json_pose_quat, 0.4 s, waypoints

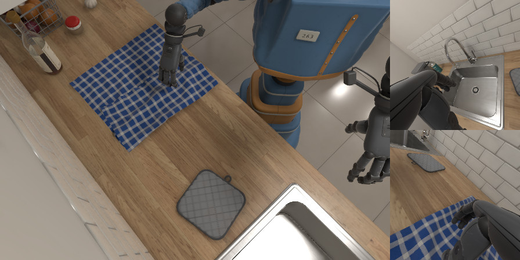R 198 -483 85, 1 12 -99, 93 -36 -4, 56, tips 17 11 124, 27 83 125, 6 83 125, -16 83 121. L 562 -26 365, 1 0 -100, -100 0 -1, 96, tips 17 13 122, 29 -105 124, 6 -107 125, -18 -107 121. Camera 784 -379 990, -38 -2 -92, -6 100 0
{"right": {"position": [0.198, -0.483, 0.085], "rotation": [0.049, -0.823, -0.565, -0.038], "gripper": 0.056, "thumb": [0.017, 0.011, 0.124], "index": [0.027, 0.083, 0.125], "middle": [0.006, 0.083, 0.125], "ring": [-0.016, 0.083, 0.121]}, "left": {"position": [0.562, -0.026, 0.365], "rotation": [0.004, -0.706, 0.708, -0.005], "gripper": 0.096, "thumb": [0.017, 0.013, 0.122], "index": [0.029, -0.105, 0.124], "middle": [0.006, -0.107, 0.125], "ring": [-0.018, -0.107, 0.121]}}

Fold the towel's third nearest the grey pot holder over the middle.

{"right": {"position": [0.246, -0.490, 0.071], "rotation": [0.019, -0.875, -0.484, -0.012], "gripper": 0.094, "thumb": [0.017, -0.008, 0.123], "index": [0.029, 0.101, 0.125], "middle": [0.006, 0.102, 0.125], "ring": [-0.017, 0.102, 0.121]}, "left": {"position": [0.563, -0.027, 0.365], "rotation": [0.006, -0.701, 0.713, -0.006], "thumb": [0.017, 0.013, 0.123], "index": [0.029, -0.107, 0.124]}}
